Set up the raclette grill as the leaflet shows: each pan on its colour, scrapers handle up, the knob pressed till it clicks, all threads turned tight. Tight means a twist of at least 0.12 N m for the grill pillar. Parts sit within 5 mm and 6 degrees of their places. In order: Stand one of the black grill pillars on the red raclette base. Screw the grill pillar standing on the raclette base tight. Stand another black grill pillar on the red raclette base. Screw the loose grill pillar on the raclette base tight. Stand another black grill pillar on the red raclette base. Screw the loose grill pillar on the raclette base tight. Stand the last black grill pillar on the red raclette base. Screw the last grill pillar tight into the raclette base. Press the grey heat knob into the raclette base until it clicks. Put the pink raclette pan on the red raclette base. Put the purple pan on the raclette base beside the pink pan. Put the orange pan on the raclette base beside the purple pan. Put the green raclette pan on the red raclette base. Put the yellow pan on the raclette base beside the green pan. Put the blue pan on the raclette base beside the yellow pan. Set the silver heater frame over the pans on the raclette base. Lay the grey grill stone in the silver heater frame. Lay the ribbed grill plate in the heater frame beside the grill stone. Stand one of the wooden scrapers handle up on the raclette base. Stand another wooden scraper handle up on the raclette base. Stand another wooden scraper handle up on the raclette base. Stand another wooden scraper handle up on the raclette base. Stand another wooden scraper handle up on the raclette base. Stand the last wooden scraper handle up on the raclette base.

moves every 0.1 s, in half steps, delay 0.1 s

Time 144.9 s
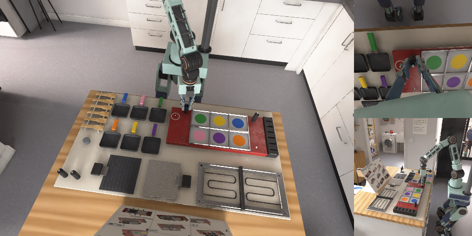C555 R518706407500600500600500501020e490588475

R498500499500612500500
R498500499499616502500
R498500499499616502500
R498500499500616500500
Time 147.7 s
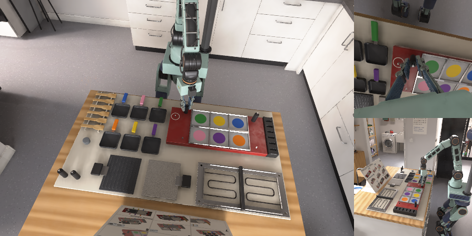C555 R518706407500600500596500528020e513584478

R500502500502518501500e526502498
R500504500500518500500e536502500
R500504500500518500500e540502499
R498504499500516500500e541502497
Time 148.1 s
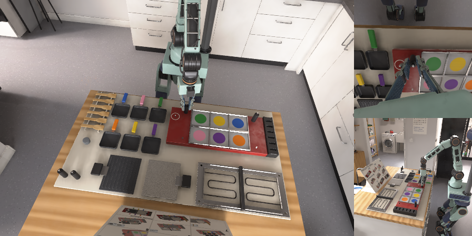C555 R518706407500600500599500514020e517584478

R498504499500516500500e541504497
R498504499500518500500e543506498
R498502499500514500500e537506498
hold
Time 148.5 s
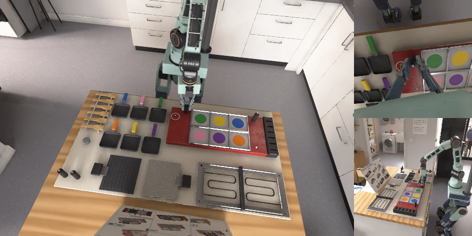C555 R518706407500600500600500499020e526585478

R498502499499502502500
hold
hold
R498502499500500500510
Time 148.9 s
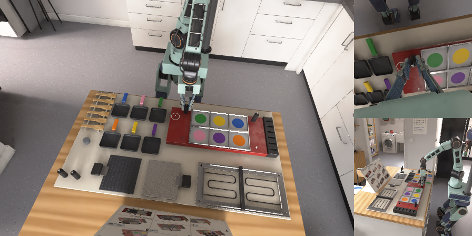C555 R518706407500600500600500495020e528585478

R498502499500500500508
hold
hold
R500500500499484502500
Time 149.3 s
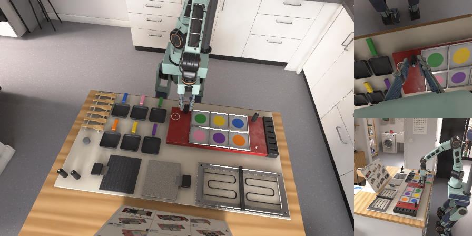C555 R517707407500600500600500495029e528585478

R500500500500450500500
R500500500500420500500
R501500498500400500500
R500500500500388500500
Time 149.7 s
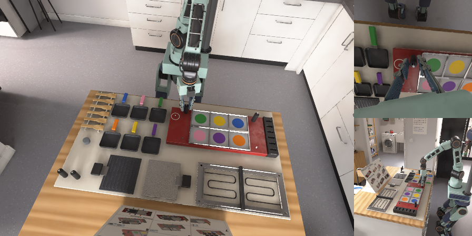C555 R517707407500600500596500529028e527585478

R500500500500384500500
R500500500500382500500
R500500500500384500500
R500500500500384500500
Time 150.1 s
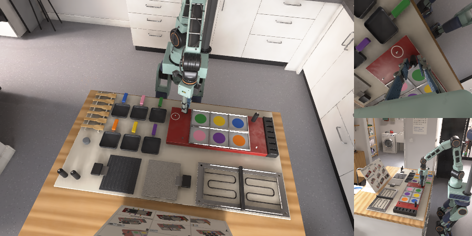C555 R517707407500600500549500587028e524585478

R500500500500382500500
R500500500501382498500
R500500500501384498500
R500498500500384500500
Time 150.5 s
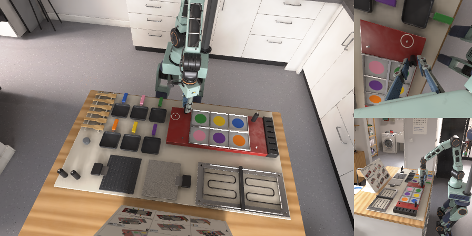C555 R517707407500600500453500588028e522585478

R500498500500384500500
R500500500500384500500
R500502500500384500500
R500500500500384500500
